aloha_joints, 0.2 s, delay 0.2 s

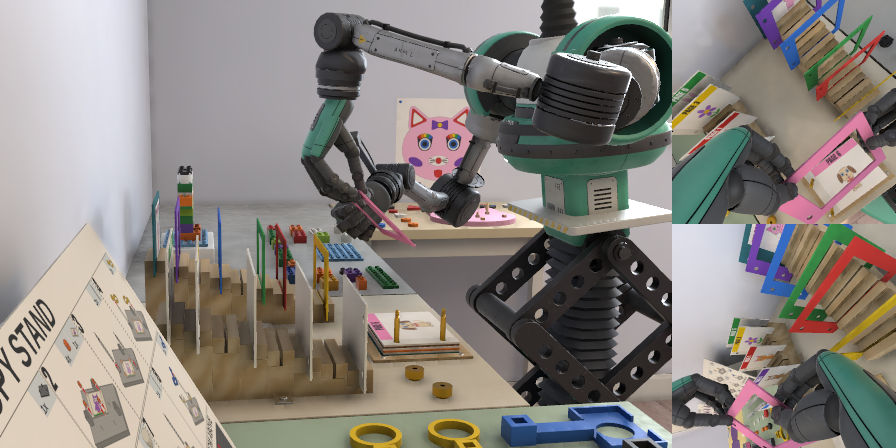R joints 18 27 -44 123 33 -34 124, 420 109 200, 8 99 15, 77 4 -63, 0, tips 16 41 124, 21 55 125, 4 53 124, -13 51 122, -27 52 109. L joints 86 57 -67 103 89 -100 40, 448 227 243, -57 -2 -82, -82 9 57, 0, tips 16 -40 125, 22 -56 125, 4 -54 125, -12 -52 121, -27 -50 110. Torso joints 245. Base. Camera 664 1334 391, -17 -97 -17, -99 17 1
[1.495, 1.003, -1.162, 1.791, 1.548, -1.752, 0.704, 0.00, 0.016, -0.040, 0.125, 0.022, -0.056, 0.125, 0.004, -0.054, 0.125, -0.012, -0.052, 0.121, -0.027, -0.050, 0.110, 0.314, 0.471, -0.772, 2.143, 0.570, -0.596, 2.165, 0.00, 0.016, 0.041, 0.124, 0.021, 0.055, 0.125, 0.004, 0.053, 0.124, -0.013, 0.051, 0.122, -0.027, 0.052, 0.109, 0.245, 0.000, 0.000, 0.000]

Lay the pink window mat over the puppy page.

[1.533, 0.964, -1.145, 1.711, 1.539, -1.776, 0.662, 0.12, 0.015, -0.032, 0.124, 0.022, -0.062, 0.125, 0.004, -0.060, 0.125, -0.012, -0.060, 0.121, -0.027, -0.057, 0.110, 0.306, 0.468, -0.767, 2.157, 0.570, -0.638, 2.186, 0.00, 0.017, 0.054, 0.118, 0.021, 0.046, 0.122, 0.005, 0.051, 0.123, -0.013, 0.049, 0.122, -0.027, 0.052, 0.109, 0.245, 0.000, 0.000, 0.000]
